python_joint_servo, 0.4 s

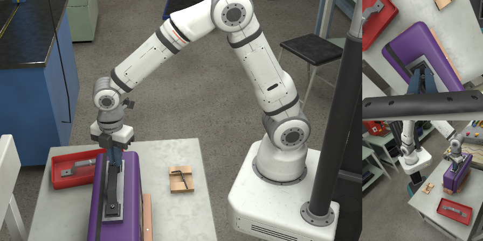R joints -30 21 109 0 49 -59, 482 244 973, 0 0 -100, -100 2 0, 9. Torso joints 479. Base. Camera -68 1035 1793, 32 -74 -59, -92 -39 -2
arm.servo_j([-0.522, 0.373, 1.905, 0.005, 0.861, -1.034])
arm.gripper.move(0.009)
torso.move(0.479)
base.move(0.000, 0.000, 0.000)

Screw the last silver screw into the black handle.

arm.servo_j([-0.531, 0.369, 1.912, -0.003, 0.863, -0.320])
arm.gripper.move(0.024)
base.move(0.000, 0.000, -0.001)
